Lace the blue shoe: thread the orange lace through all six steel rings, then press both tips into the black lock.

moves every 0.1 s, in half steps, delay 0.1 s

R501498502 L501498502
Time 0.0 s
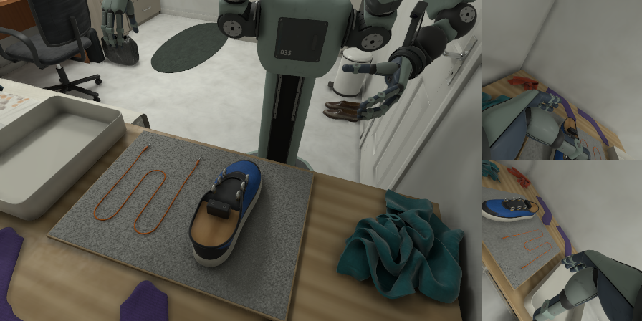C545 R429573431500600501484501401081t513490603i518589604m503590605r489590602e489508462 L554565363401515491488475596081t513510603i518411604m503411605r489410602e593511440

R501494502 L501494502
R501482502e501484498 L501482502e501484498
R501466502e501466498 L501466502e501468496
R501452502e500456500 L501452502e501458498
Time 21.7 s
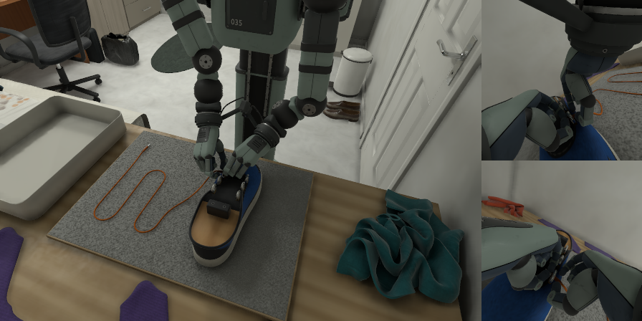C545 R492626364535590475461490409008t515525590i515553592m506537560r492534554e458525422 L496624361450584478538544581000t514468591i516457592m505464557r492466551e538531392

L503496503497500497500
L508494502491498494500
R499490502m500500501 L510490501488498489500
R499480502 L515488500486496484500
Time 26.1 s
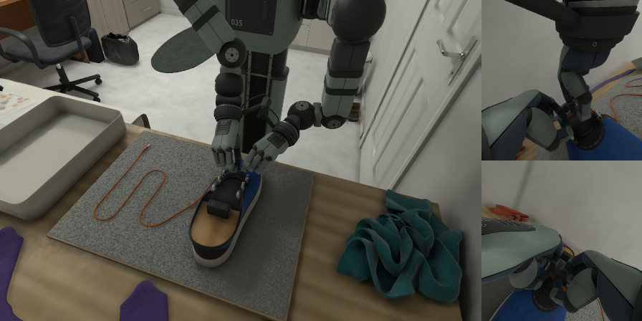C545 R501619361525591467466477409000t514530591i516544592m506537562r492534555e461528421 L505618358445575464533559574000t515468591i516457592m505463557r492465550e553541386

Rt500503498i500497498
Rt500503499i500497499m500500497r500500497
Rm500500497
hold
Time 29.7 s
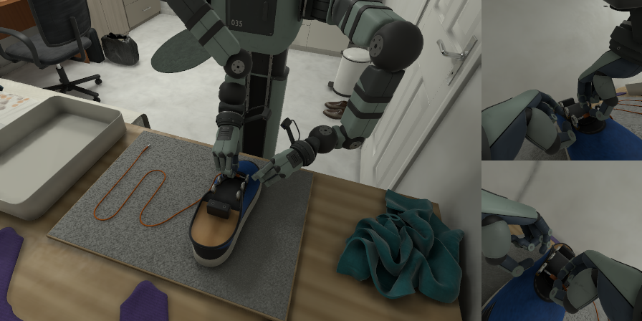C545 R500624361514592464471469410000t514530591i516544592m506537557r492534552e462535419 L510622357421560484527557577007t514474590i515446591m505464562r492466555e576554386

L499500504
hold
R502500501497498495500 L495500503
R507502498495494488500e494500498 L492504500e502508501
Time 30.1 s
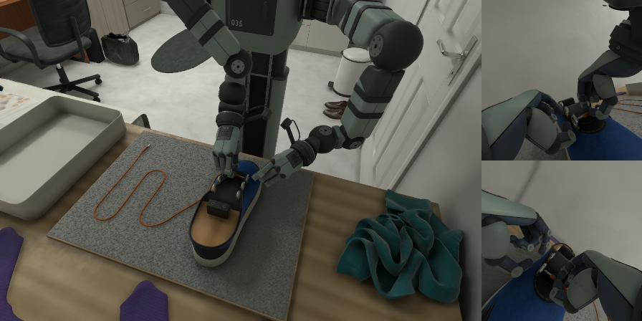C545 R500624361514592463471469410000t514530591i516544592m506537557r492534552e462535419 L510622357421560484527557577007t514474590i515446591m505464562r492466555e576554386

R511502497494490484500e480502499 L490506499500502500500e507510504
R514502495494490484500e482504499 L492506500e510510503
R516502496495494488500 L493504502e508510502
R515498498 Le508508502
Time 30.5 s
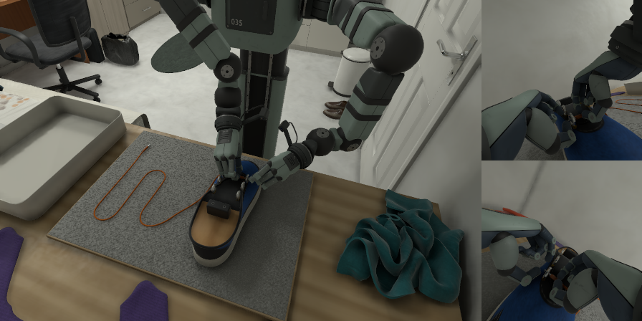C545 R503625360526588461473468409000t514530591i516544592m506537557r492534552e459536419 L509624357421560485528557577007t514474590i515446591m505464562r492466555e577555386

R513496499499498498500 L499500502e510508503
L499500502e512508503
R502498501 Le510502503
hold
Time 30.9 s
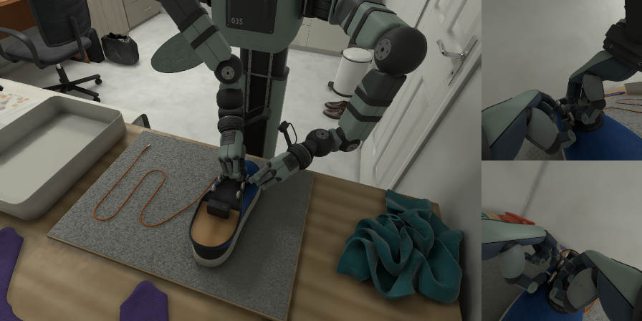C545 R505625359528588461473468409000t514530591i516544592m506537557r492534552e460536418 L509624357421559485528557577007t514474590i515446591m505464562r492466555e579557387

hold
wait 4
L498496501
hold
hold
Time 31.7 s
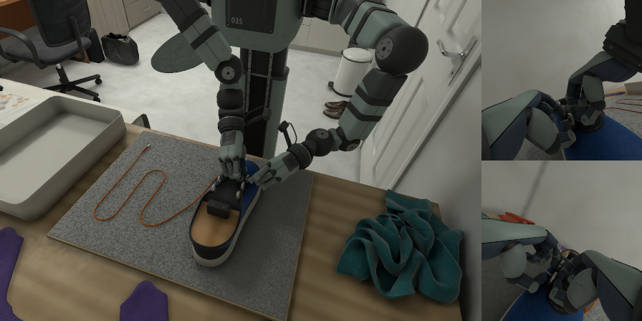C545 R505625359528588461473468409000t514530591i516544592m506537557r492534552e460536418 L508624357421560485528557577007t514474590i515446591m505464562r492466555e580556387

Lt500501500
Lt500497500i500504500
L499500502t500496500i500505500e508504502
Le510504503
Li501505500
Lt500498500i501505500
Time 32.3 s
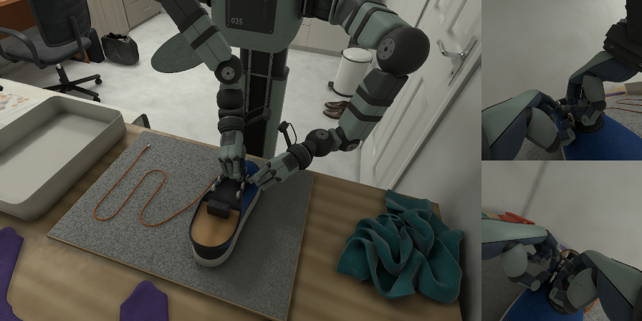C545 R505625359528588461473468409000t514530591i516544592m506537557r492534552e460536418 L508624357421559485528557577002t514471590i515450592m505464562r492466555e581557387

Li501505500
Lt500497501i500505500
Lt500497500
Lt500496500
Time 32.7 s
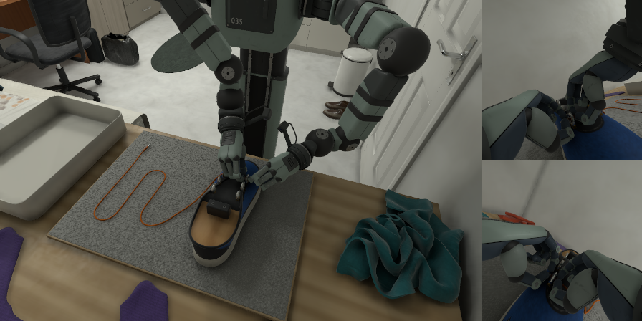C545 R505625359528588461473468409000t514530591i516544592m506537557r492534552e460536418 L508624357421560485528557577000t515469590i516456592m505464562r492466555e581557387

Lt500500499
Lt501498498i501503497m500500499r500500499
Lm500500498r500500497
Lt500497499i501504498m500500497
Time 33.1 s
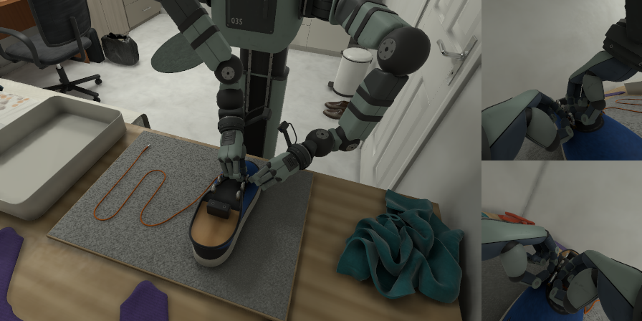C545 R505625359528588461473468409000t514530591i516544592m506537557r492534552e460536418 L508624357421560485528557577000t515468590i516457592m505464562r492466555e581557387

hold
Lm500500497r500500498
Li500503498
hold
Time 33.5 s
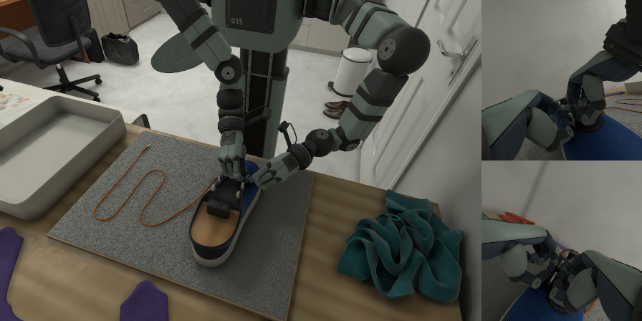C545 R505625359528588461473468409000t514530591i516544592m506537557r492534552e460536418 L508624357421560485528557577000t515469591i516457592m505464558r492466552e581557387

Lm500499499r500499499
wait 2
Ri500498500r500501499
Rt500501500i500499500r500500499
Rt500499500i500501500r500499500
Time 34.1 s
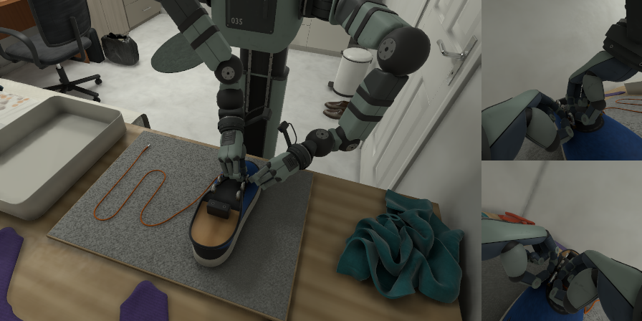C545 R505625359528588461473468409000t514530591i516544592m506537557r492534552e460536418 L508624357421560485528557577000t514469591i516457592m505463557r492465551e581557387

Rr500499501
Rt500498500i500502500r500500501
Rt500498500i500502500
Rt500496500i499504500
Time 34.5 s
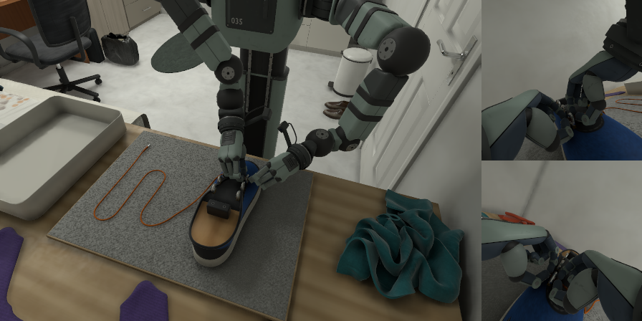C545 R505625359528588461473468409000t514529591i516545592m506537557r492533552e460536418 L508624357421560485528557577000t514469591i516457592m505463557r492465551e581557387

Rt500495500i499508500m500500502r500500502
Rm500500504
Rt500498500m500500502r500500503
Rt500501500m499500503
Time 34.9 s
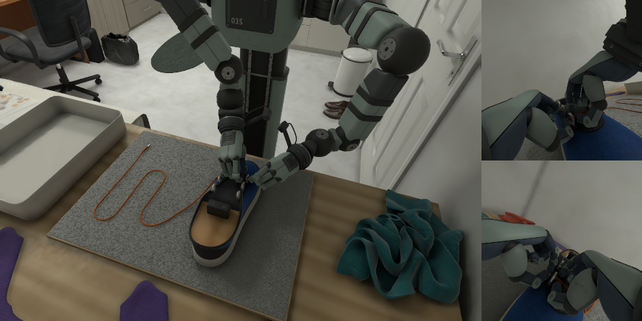C545 R505625359528588461473468409008t514524591i515552592m506537559r492534553e460536418 L508624357421560485528557577000t514469591i516457592m505463557r492465551e581557387

hold
L499498502498500499500
Rm500500501 L506496502497498497500
R499496504 L513496499496496493500e519494505
R499484504 L519494497494494490500e531494508
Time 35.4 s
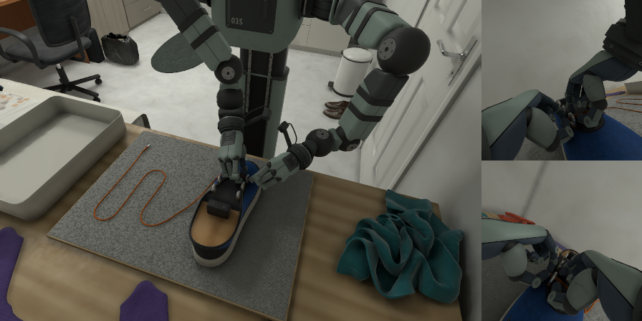C545 R505625359528588461473468409008t514525591i515554592m505537562r492534555e460536418 L509624356422560484528558577000t514469591i516457592m505463557r492465551e581557387

R501472502500502500500 L524490496492494490500e525490507
R510464501502504499500 L526488496492496490500e517482505
R519460497506504500500e502490501 L524486496495498488500e515474506
R533468494510506501500e520492501 L522486495497500489500
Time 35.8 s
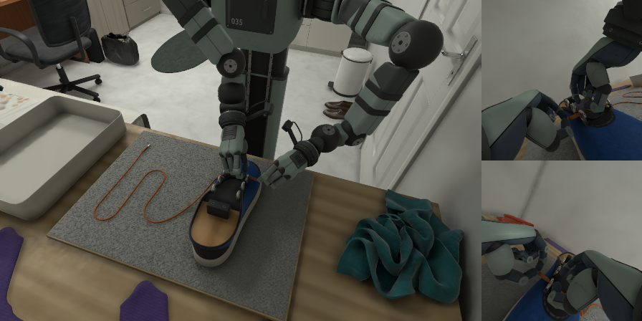C545 R506621359528588461473468409008t514525591i515554592m505537562r492534555e459533419 L514623355426564478529559575000t514469591i516457592m505463557r492465551e587554389

R539478494510508501500e528508497 L520480495498500491500
R539490494510508501500e522524493 L515476498497500495500
R529504493509506498500e519528492 L511474499499500496500
R516512494e512524495 L504480501
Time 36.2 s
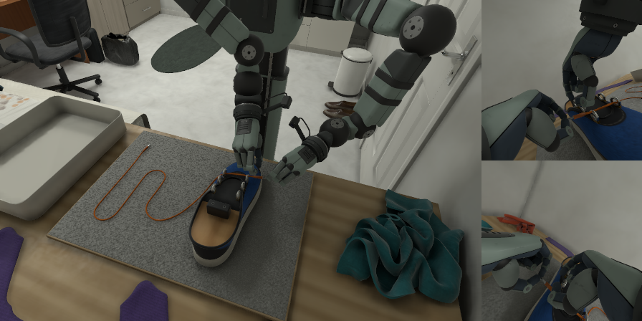C545 R514616357525591466468475409008t514525591i515554592m505537562r492534555e463534419 L519619354431569476533559574000t514468590i516458591m505463557r492465551e590547390

R504512499500500500500e502524494 L499488502r500500499
R498508501e493520496 L499496502498500499500
R498502501e493516496
R499502502
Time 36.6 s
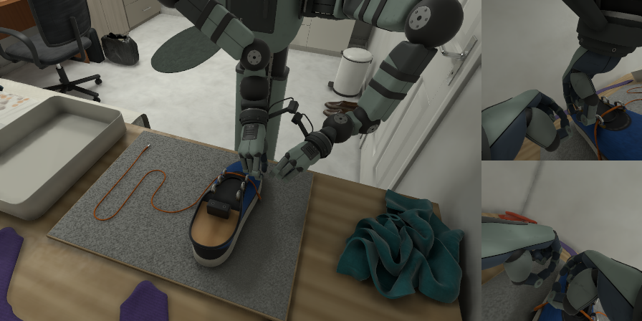C545 R516618356525591468467477409008t514525591i515554592m505537562r492534555e464538418 L520616353432569476534559574000t514467590i516458591m505463557r492465550e591544391

hold
hold
Lr500500501
R497496503 L497498503
R490490506 Lt501501500i500498500m500500501r500500502
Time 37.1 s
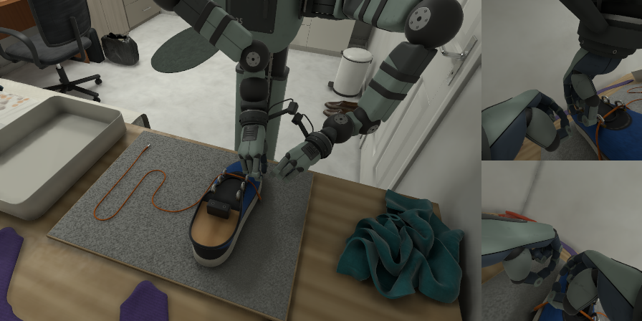C545 R516619356525591468467477409008t514525591i515554592m505537562r492534555e463540418 L520616353432569476534559573000t514467590i516458591m505463557r492465550e591544391

R481484508 L499500504502500501500t500504500i499492501m500501503r500501504
R474480512 L501504502510498501500t500507500i498489500m500500504r500501504
R467478514502500501500 L504510501516496502500m500500504r500501504
R465478516504498501500 L504516501524496504500i499495500m500500503
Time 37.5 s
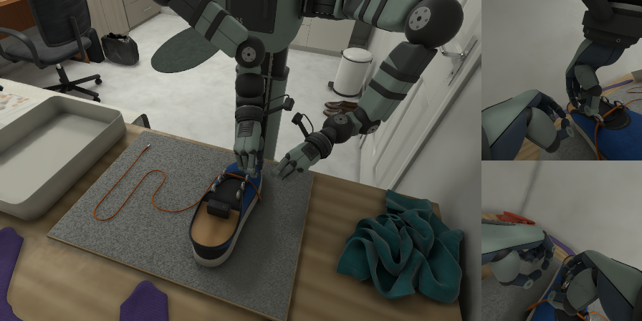C545 R513616357526591468467477409008t514525591i515554592m505537562r492534555e460537418 L520617353432570478533556576000t515471590i515452592m505463559r492466554e591544391

R465482516508494502500 L506522500530496504500
R465488516509492504500 L506522500532494504500
R465492516511492505500 L506522500532494504500
R467494516513490505500 L506522500532494504500
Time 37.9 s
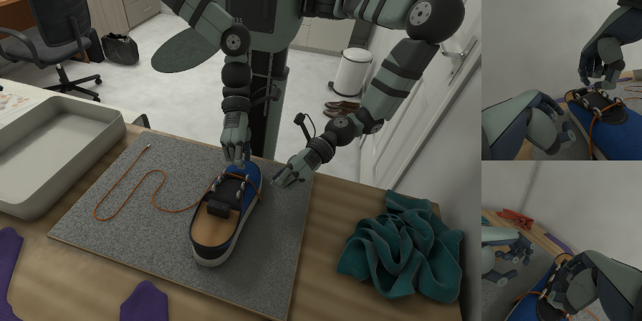C545 R506613360525593473470481406008t514525591i515554592m505537562r492534555e452531420 L521621353430571490529541587007t514474590i515447591m505463562r492466556e591542391

R467494516513490505500 L504524501530494504500
R467494516511490505500 L499526502530496504500
R467494516511490505500 L497526505532496504500
R467494516513490505500 L493526504532494504500
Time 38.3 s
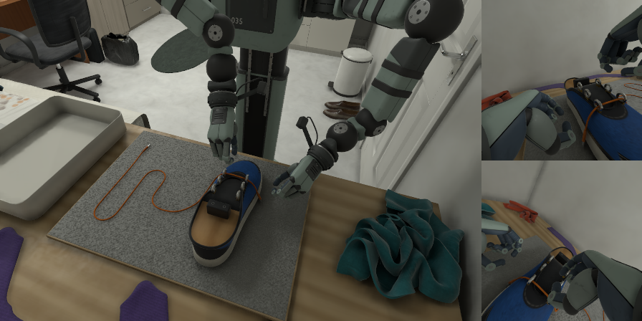C545 R499612362523596482477487404008t514525591i515554592m505537562r492534555e445527423 L522626353428570501524523594007t514474590i515447592m505463562r492466556e590542391

R469494517513490505500 L488528505530494504500
R469496517511490505500 L486528507530496504500
R472494513509492504500 L485528509526496503500
R479496511508494502500 L481522508516496502500
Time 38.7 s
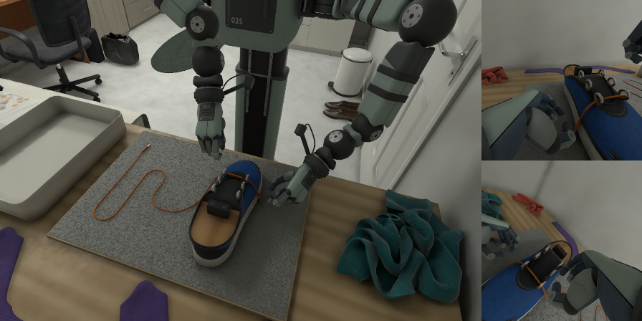C545 R491611366519598493486496401008t514525591i515554592m505537562r492534555e439524426 L520633354425565517520497598007t514474590i515447592m505463562r492466556e587544389

R485498509506496502500e484504504 L481518508508498502500
R492498506504498501500 L486510507502500501500
R495498503 L493504504
hold
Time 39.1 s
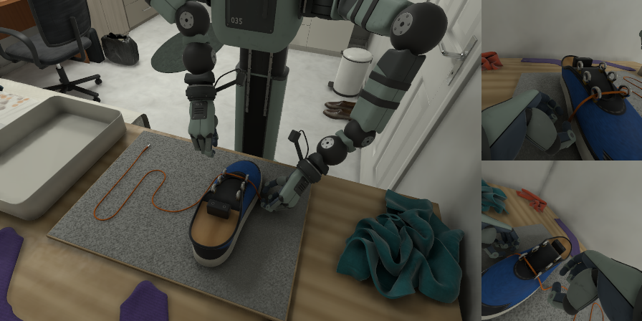C545 R488610368518598499489501401008t514525591i515554592m505537562r492534555e435524427 L517638356424562521518490598007t514474590i515447592m505463562r492466556e584547388

hold
L499498504
L497500503
L495502503
L493504504
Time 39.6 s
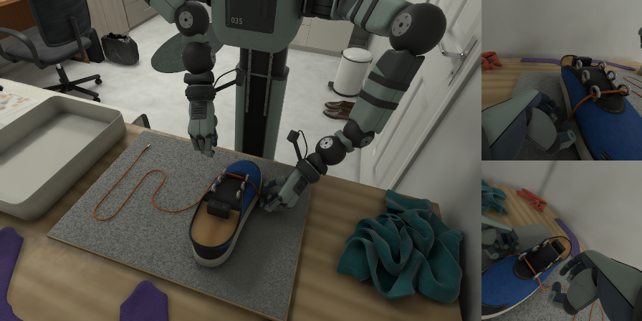C545 R488610367518598499489501401008t514525591i515554592m505537562r492534555e435524427 L516638356424562520518490598007t514474590i515447592m505463562r492466556e583547388

L491504504
L493504504
hold
hold
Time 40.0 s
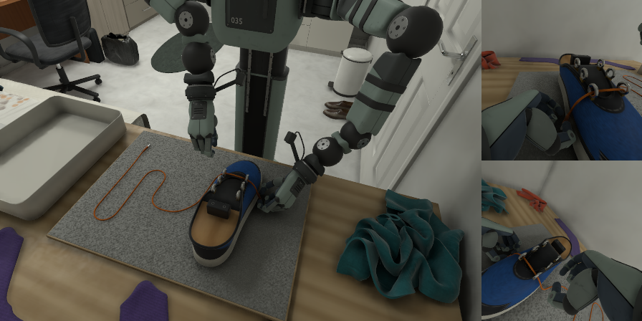C545 R488610367518598499489501401008t514525591i515554592m505537562r492534555e435524427 L515639356424562520518490598007t514474590i515447592m505463562r492466556e582548387

L498498501
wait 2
Lt500498500i500502500
Lt500495500i500505500
hold
Li501505500
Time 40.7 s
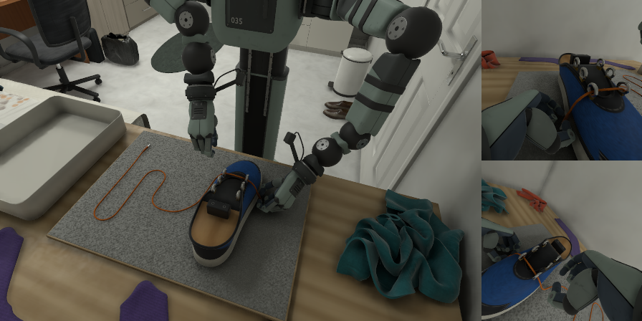C545 R488610367518598499489501401008t514525591i515554592m505537562r492534555e435524427 L515639356424562520518490598003t514472590i515450592m505463562r492466556e582548387

Lt500498500i501505500
Lt500498500i501505500
Lt500497500i500505500
Lt500500499i500501499
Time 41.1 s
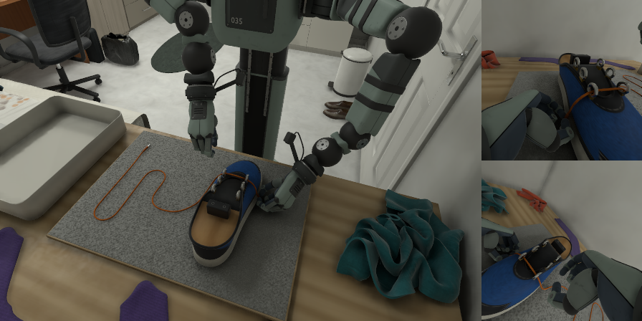C545 R488610367518598499489501401008t514525591i515554592m505537562r492534555e435524427 L515639356424562520518490598000t514469591i516455592m505463562r492466556e582548387

Lt500498498i500502498m500500498r500500498
Lm500500497
Lt501496498i501504498r500500497
Lm500500497
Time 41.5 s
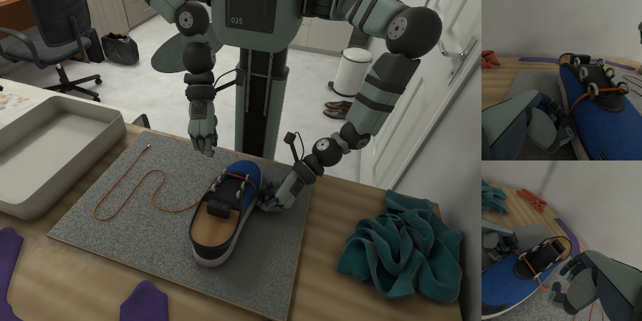C545 R488610367518598499489501401008t514525591i515554592m505537562r492534555e435524427 L515639356424562520518490598000t514470590i516455592m505463560r492466554e582548387

Lm500500497r500500498
Lr500500498
R499498504
hold
Lm500500499r500499499
hold
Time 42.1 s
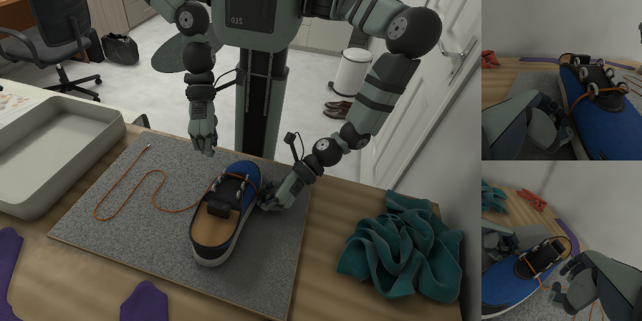C545 R488610368518598499489501401008t514525591i515554592m505537562r492534555e435524427 L515639356424562520518490598000t515470590i516455592m506463556r492466551e582548387

hold
L503492503498502491500
L506488500497504481500
L509484498495506472500
L513480499492506467500
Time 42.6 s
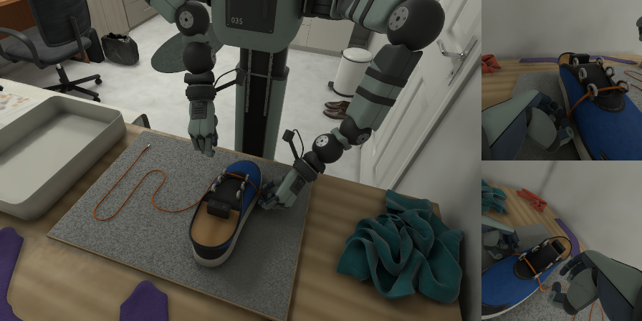C545 R488610368518598499489501401008t514525591i515554592m505537562r492534555e435524427 L516638356431569521519489598000t515470590i516455592m506463556r492465550e581544387

L515480500491504464500
L515482500491502463500
L515482498491500463500
L515482498491498464500
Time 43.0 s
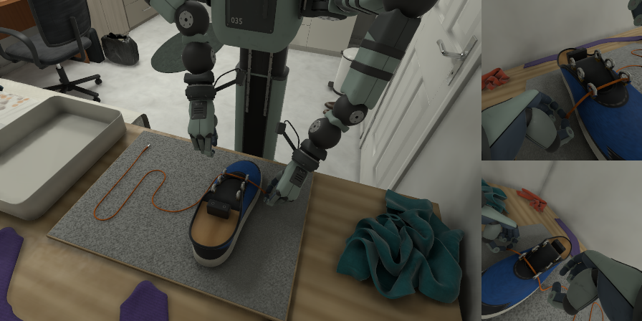C545 R488610368518598499489501401008t514525591i515554592m505537562r492534555e435524427 L520635355452586518519490598000t515470590i516455592m506463556r492465550e574531389

L515484500489498464500
L515486500489496464500
L515488500488496466500
L515488500488496466500
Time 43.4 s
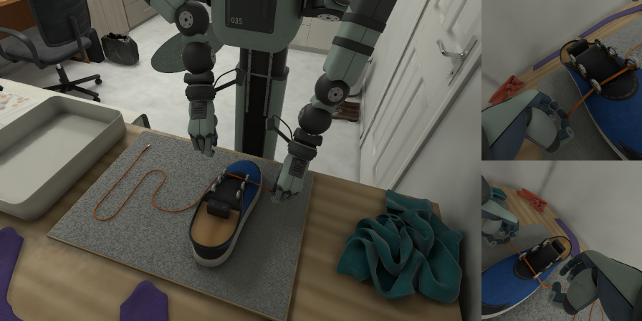C545 R488610368518598499489501401008t514525591i515554592m505537562r492534555e435524427 L524632354476597510514494599000t515470590i516455592m506463556r492465550e562520392

L516492502489496464500
L516496500489496464500
L518502501489496464500
L518506501491496464500
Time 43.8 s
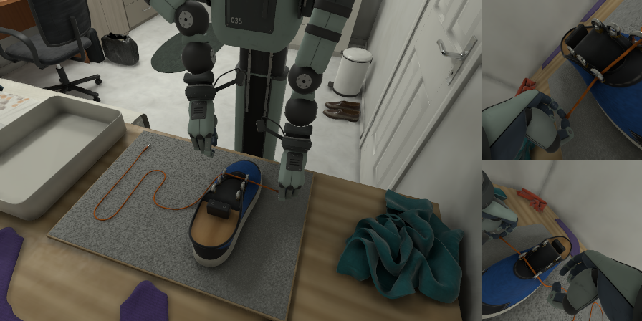C545 R488610368518598499489501401008t514525591i515554592m505537562r492534555e435524427 L529631353502600501511499599000t515470590i516455592m506463556r492465550e548516395

L516516502493496465500
L510526503494496467500
L494538507499496479500
L483542508502498492500
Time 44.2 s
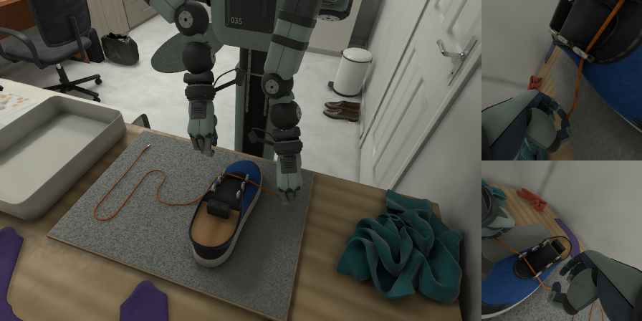C545 R488610368518598499489501401008t514525591i515554592m505537562r492534555e435524427 L532635353526596497508501600000t515470590i516455592m506463556r492465550e533522398

L486530507502500499500
L493516504
hold
hold
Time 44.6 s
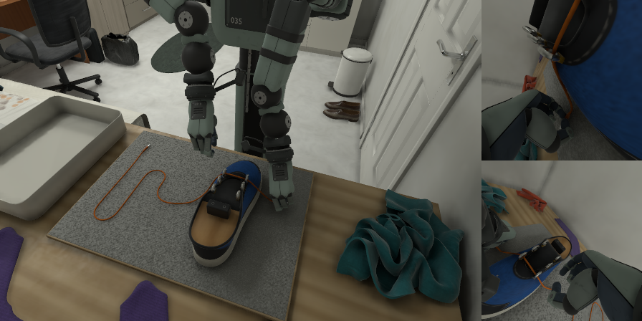C545 R488610368518598499489501401008t514525591i515554592m505537562r492534555e435524427 L530641354528596498507499600000t515470590i516455592m506463556r492465550e529528397

hold
L499498502
hold
L499500502
L501502502
L501506502
L501508502
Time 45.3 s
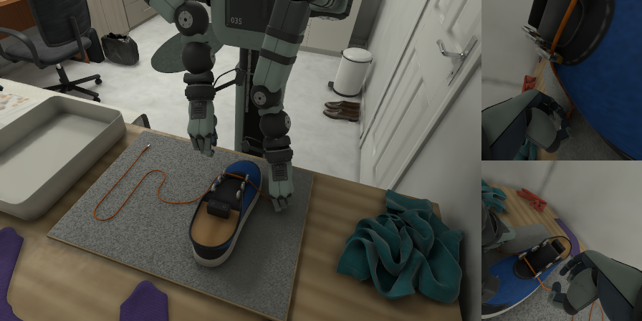C545 R488610368518598499489501401008t514525591i515554592m505537562r492534555e435524427 L530641354528596498507500600000t515470590i516455592m506463556r492465550e528529397

hold
L499502502
hold
hold
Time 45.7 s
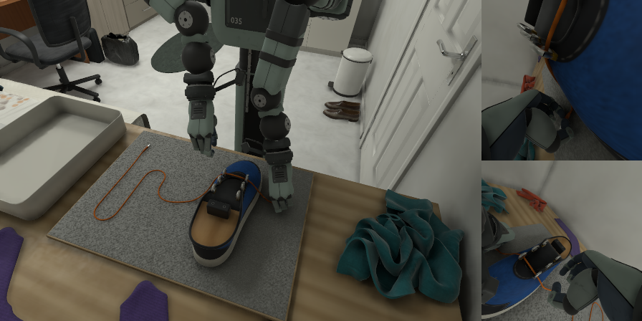C545 R488610368518598499489501401008t514525591i515554592m505537562r492534555e435524427 L530643354528596498507500600000t515470590i516455592m506463556r492465550e528530397

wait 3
L502500501
hold
hold
L501498502
hold
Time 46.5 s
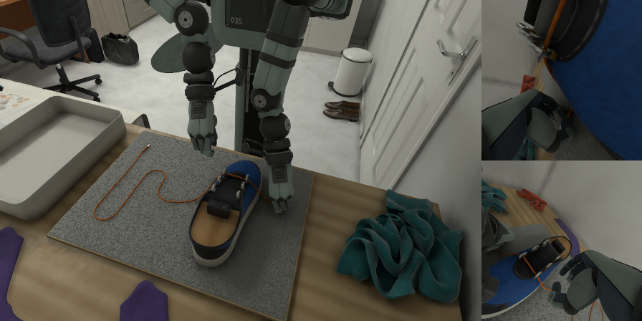C545 R488610368518598499489501401008t514525591i515554592m505537562r492534555e435524427 L530643354528596498507500600000t515470590i516455592m506463556r492465550e528530397

Lt501497499i500503498r500500499
Lt500499500i500501500
Lt500501500i500499500r500500501
Lr500500501
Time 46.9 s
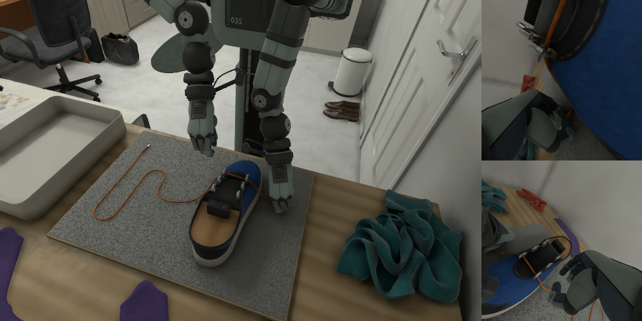C545 R488610368518598499489501401008t514525591i515554592m505537562r492534555e435524427 L530643354528596498507500600000t515470590i516455592m506463556r492465550e528530397

Lt500501500i500498500
Lt500502500
Lt500505500i499494500m500500503r500500502
Lt500505500i499493500m500500504r500501503
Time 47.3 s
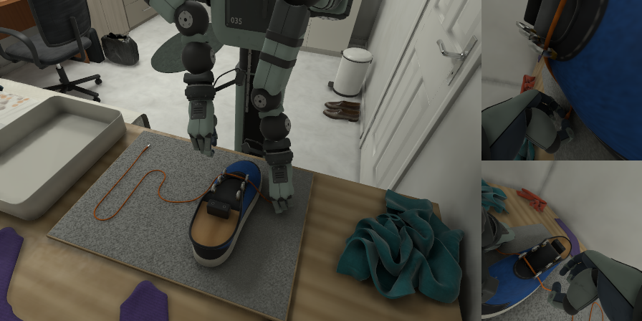C545 R488610368518598499489501401008t514525591i515554592m505537562r492534555e435524427 L530643354528596498507500600000t514471590i516454592m506463556r492465551e528530397

Lt500503500m500500505r500501504
hold
Lm500500502
hold
